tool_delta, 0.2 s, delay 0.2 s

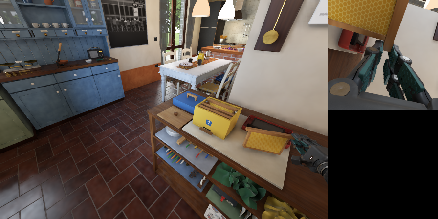R 589 411 380, 29 14 95, 5 -99 13, 13. Base. Camera 542, 0 55 83, 100 0 0

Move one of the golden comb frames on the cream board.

R495493493483504499487 B500500500
